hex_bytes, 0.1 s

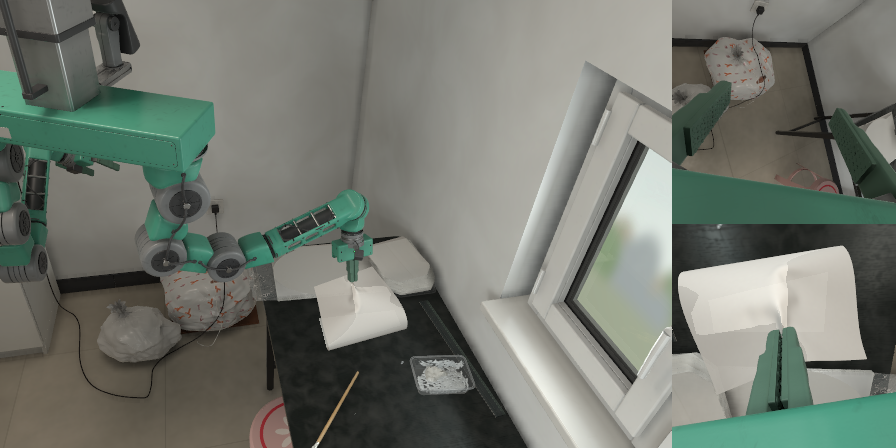R 130 1072 1167, 9 97 -24, -90 -2 -44, 1. L -715 981 1555, 45 67 59, 89 -39 -24, 104. Base. Camera 1264, 4 59 80, 100 -8 0

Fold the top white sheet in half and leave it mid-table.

7C67DD8A47DC8C483EFFF800800800800800800000800800800
